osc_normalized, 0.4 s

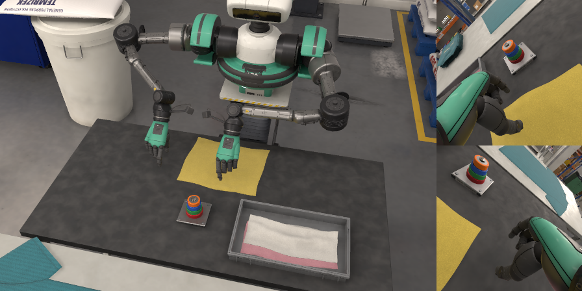R 417 -272 68, -1 1 -100, 100 -1 -1, 41, tips 15 8 125, 15 85 125, 7 44 75, -10 40 66, -21 39 60. L 435 -39 73, -1 0 -100, -100 3 1, 41, tips 15 -9 125, 14 -85 126, 7 -43 74, -10 -40 66, -21 -39 59. Base. Camera 1528 200 1193, -72 -17 -67, -24 97 1

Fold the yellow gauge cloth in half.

[0.000, 0.000, 0.000, 0.000, 0.000, 0.000, 0.14, 0.000, 0.000, 0.000, 0.000, 0.000, 0.000, 0.000, 0.000, 0.000, 0.000, 0.000, 0.000, 0.000, 0.000, 0.000, 0.000, 0.000, 0.000, 0.000, 0.000, 0.000, 0.17, 0.000, 0.000, 0.000, 0.000, 0.000, 0.000, 0.000, 0.000, 0.000, 0.000, 0.000, 0.000, 0.000, 0.000, 0.000, -0.231, 0.251, 0.000]
